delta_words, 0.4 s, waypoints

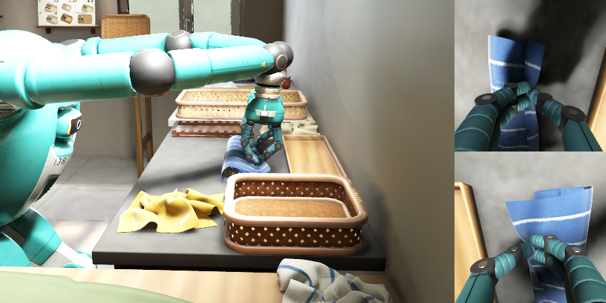R 77 355 1181, -10 100 0, -99 -10 5, 0, tips 0 -6 143, 12 7 145, -12 8 145. L 69 353 1327, -26 96 2, 96 26 -5, 0, tips 0 7 147, 12 -8 148, -12 -6 147. Base. Camera 391, 0 27 96, 100 0 0

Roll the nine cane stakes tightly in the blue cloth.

R right 7 up 6 near 1 tipright 2t500510495i500492496m500492497 L right 6 up 4 tipnear 1 tipright 4 open 1t500478488i500516493m500516492 B500500500
